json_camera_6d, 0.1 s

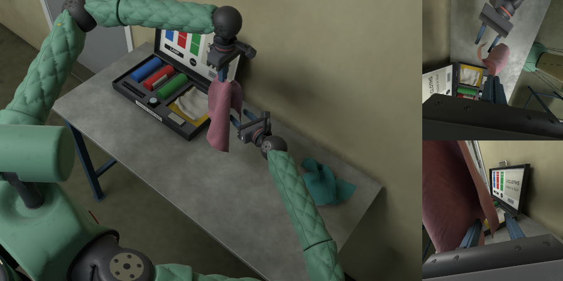R 101 -90 1428, -50 -56 66, 87 -37 33, 50. L 37 -204 1270, -3 61 79, -64 60 -49, 2. Base. Camera 1317, 3 -61 -79
{"right": {"position": [0.101, -0.090, 1.428], "rotation": [-0.064, -0.740, -0.670, 0.866, -0.375, 0.331], "gripper": 0.050}, "left": {"position": [0.037, -0.204, 1.270], "rotation": [0.770, 0.520, -0.371, -0.638, 0.598, -0.485], "gripper": 0.002}, "base": [0.000, 0.000, 0.000]}

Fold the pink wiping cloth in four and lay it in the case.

{"right": {"position": [0.101, -0.090, 1.429], "rotation": [-0.063, -0.740, -0.669, 0.866, -0.374, 0.332], "gripper": 0.047}, "left": {"position": [0.037, -0.204, 1.270], "rotation": [0.770, 0.520, -0.371, -0.638, 0.598, -0.486], "gripper": 0.003}, "base": [0.000, 0.000, 0.000]}
